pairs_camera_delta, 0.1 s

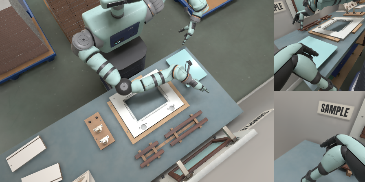R 376 -28 985, 61 10 78, 53 68 -51, 60, tips 13 -10 103, 13 87 104, 5 37 63. L 294 -353 1117, -54 36 76, -15 -93 34, 60, tips 13 10 103, 13 -87 104, 5 -37 63. Base. Camera 1027, 0 -34 -94

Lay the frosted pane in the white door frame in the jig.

R: position x=+2 y=+3 z=+3 grip=+1 thumb thumb_x=+0 thumb_y=+0 thumb_z=+0 index index_x=+0 index_y=+2 index_z=+0 middle middle_x=+0 middle_y=+0 middle_z=+0 | L: position x=-1 y=+1 z=+5 grip=+1 thumb thumb_x=+0 thumb_y=+0 thumb_z=+0 index index_x=+0 index_y=-2 index_z=+0 middle middle_x=+0 middle_y=+0 middle_z=+0 | base forward=+0 left=+0 turn_left=+0.0
